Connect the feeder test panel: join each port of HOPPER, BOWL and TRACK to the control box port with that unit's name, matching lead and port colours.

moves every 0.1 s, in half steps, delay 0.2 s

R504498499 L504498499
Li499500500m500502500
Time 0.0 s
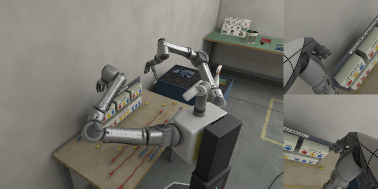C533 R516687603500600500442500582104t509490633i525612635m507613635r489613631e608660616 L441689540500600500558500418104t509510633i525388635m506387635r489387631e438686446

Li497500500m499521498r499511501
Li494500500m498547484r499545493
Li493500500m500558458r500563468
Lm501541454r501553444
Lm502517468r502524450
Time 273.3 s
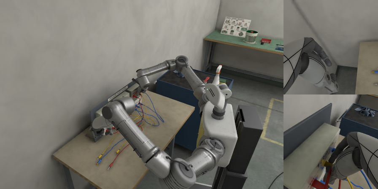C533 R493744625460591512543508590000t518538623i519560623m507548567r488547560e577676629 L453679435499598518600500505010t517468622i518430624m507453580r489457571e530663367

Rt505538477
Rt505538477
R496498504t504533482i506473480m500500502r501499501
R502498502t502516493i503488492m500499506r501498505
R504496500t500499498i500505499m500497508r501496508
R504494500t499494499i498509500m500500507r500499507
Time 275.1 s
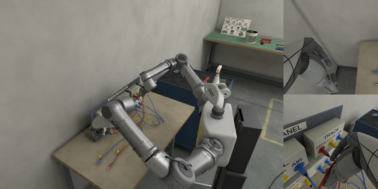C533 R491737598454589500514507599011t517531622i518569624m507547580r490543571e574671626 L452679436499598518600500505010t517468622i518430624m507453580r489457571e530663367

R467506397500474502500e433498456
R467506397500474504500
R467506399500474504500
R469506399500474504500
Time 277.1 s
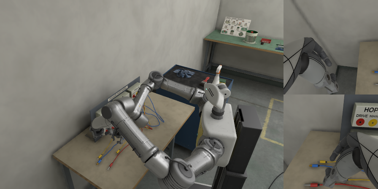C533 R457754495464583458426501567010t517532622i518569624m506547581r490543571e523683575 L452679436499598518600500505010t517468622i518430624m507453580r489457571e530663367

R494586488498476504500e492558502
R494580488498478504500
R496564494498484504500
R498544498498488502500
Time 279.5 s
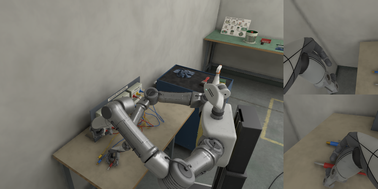C533 R449792482474581447410500544010t517532622i518569624m506547581r490543571e518711567 L452679436499598518600500505010t517468622i518430624m507453580r489457571e530663367

R502504502
hold
hold
hold
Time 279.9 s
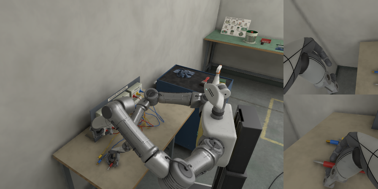C533 R448793482474581447410500544010t517532622i518569623m506547581r490543571e518712567 L452679436499598518600500505010t517468622i518430624m507453580r489457571e530663367

Rt500503500i500497500
Rt500504500i500496500
Ri500496500
R504502500t500504500i500495500
Rt500504500
Ri501495500
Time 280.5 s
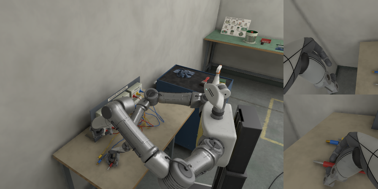C533 R448793482474581447410500544006t517535622i518567623m506546580r490543571e518712567 L452679436499598518600500505010t517468622i518430624m507453580r489457571e530663367

Rt500499500i501495500
Rt500502500i500498499m500501500
Rt501508498i501493497m501500497r500500497
Rt501513496i502489494
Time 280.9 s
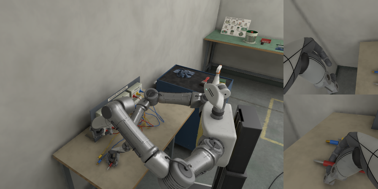C533 R448793482474581447410500544002t518537622i519564624m506546580r490543571e518712567 L452679436499598518600500505010t517468622i518430624m507453580r489457571e530663367

Rt501513496i502488494m500500496r500500497
Rt501512496m500500497r500500497
R502498502t501512496m500500497r500500497
R502494502t501511496m500500497r500500497
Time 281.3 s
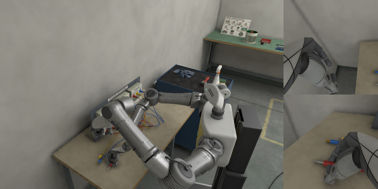C533 R449793482474581447410500544000t518539622i519563623m507547577r490544568e518713567 L452679436499598518600500505010t517468622i518430624m507453580r489457571e530663367

R502482502t501509497i502490496m500500497r500500497
R504466502t500506499i501494498m500500497r500501497
R504456508498506500500t500504499i500495498m500500497r500501497
R506454516498516498500m500500497
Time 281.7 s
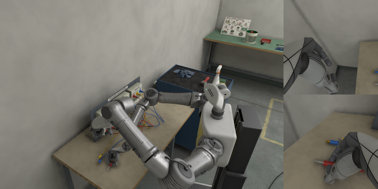C533 R448792482474581447410500544000t518539622i519563623m507547573r490544565e518712567 L452679436499598518600500505010t517468622i518430624m507453580r489457571e530663367

R505458524496524496500t500505498i501495498m500501497r499501498
R505462528496532496500t500506498i501494498
R505464534494536494500t500507498i501493497m500501499r500502499
R507466534494538494500t501508497i502492496m500501499
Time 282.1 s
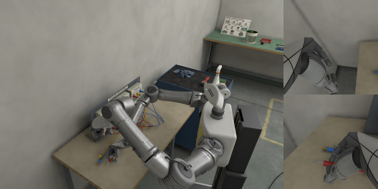C533 R449783485470580449415502553001t518539622i519564624m507547569r489545561e518706569 L452679436499598518600500505010t517468622i518430624m507453580r489457571e530663367

R507466534496538494500t501510496i502490495
R507466534496538494500t501511496i502489495e498476488
R507466534496536494500t501512495i502488494e500480494
R507466534496536492500t501512496e500484494
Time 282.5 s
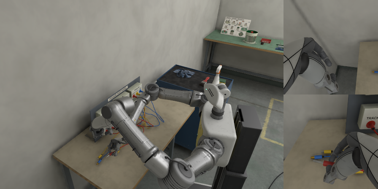C533 R449776493460580455433508574001t518539622i519563623m507549568r489547560e519702570 L452679436499598518600500505010t517468622i518430624m507453580r489457571e530663367

R505466534494538492500t501512496e500488494
R505464534494538494500t501512496
R505466534494538494500t501512496
R505466534494538496500t501512496
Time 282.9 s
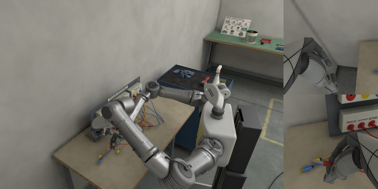C533 R450769500453581464456514589000t518539622i519563623m507549568r489547560e519698569 L452679436499598518600500505010t517468622i518430624m507453580r489457571e530663367

R505466534494538498500t501512495
R505466534494538498500t501512495
R505466534494538498500t501512495
R505466534492538500500t501511496
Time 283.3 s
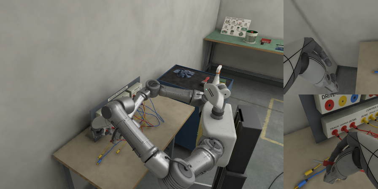C533 R450762508447581474483520597000t518539622i519563623m507549568r489547560e519695569 L452679436499598518600500505010t517468622i518430624m507453580r489457571e530663367

R507466534492536500500t501509497i501490496
R505466534492536500500t501508497i501492496
R505466534492538500500t500504499i500495498
R505466534492538500500
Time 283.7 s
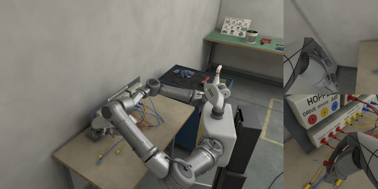C533 R451754516442580486513526596000t518539622i519563624m507549568r489547560e520692569 L452679436499598518600500505010t517468622i518430624m507453580r489457571e530663367

R505466532494536500500t501506498i501494497e502478492
R505466532494538500500t501505498i501495497e502470486
R501470534492536500500e504468488
R493478534494528500500t501506498e502480490
